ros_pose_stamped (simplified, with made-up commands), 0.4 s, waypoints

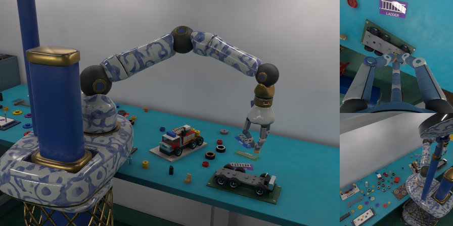R 177 -551 155, 0 2 -100, -10 -99 -2, 2, tips 0 -12 146, 7 4 145, -7 3 145. Base. Camera -1038 -637 757, 88 29 -39, 33 -94 2
pose: {position: {x: 0.1766, y: -0.5513, z: 0.1555}, orientation: {x: -0.999, y: 0.050, z: 0.001, w: 0.008}}
gripper: {position: 0.0020}
thumb: {thumb_x: 0.0000, thumb_y: -0.0120, thumb_z: 0.1461}
index: {index_x: 0.0067, index_y: 0.0036, index_z: 0.1453}
middle: {middle_x: -0.0066, middle_y: 0.0034, middle_z: 0.1453}
base: {forward: 0.0000, left: 0.0000, turn_left: 0.000}

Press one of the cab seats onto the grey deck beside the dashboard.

pose: {position: {x: 0.1424, y: -0.5751, z: 0.1021}, orientation: {x: -0.998, y: 0.056, z: 0.000, w: 0.004}}
gripper: {position: 0.0000}
thumb: {thumb_x: 0.0000, thumb_y: 0.0032, thumb_z: 0.1375}
index: {index_x: 0.0015, index_y: -0.0071, index_z: 0.1400}
middle: {middle_x: -0.0016, middle_y: -0.0072, middle_z: 0.1401}
base: {forward: -0.0001, left: 0.0001, turn_left: 0.000}
